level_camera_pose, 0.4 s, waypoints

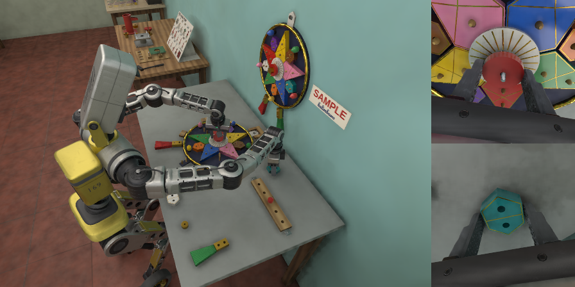R 273 885 735, 15 99 -4, 25 0 97, 56. L 12 844 912, 3 98 21, -99 0 15, 52. Base. Camera 900, 0 70 71, 100 0 0
R568721434515599496525500597056 L503711478503598521401500515052 B500500500

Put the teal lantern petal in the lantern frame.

R568721434515599496525500597040 L503711478503598521401500515067
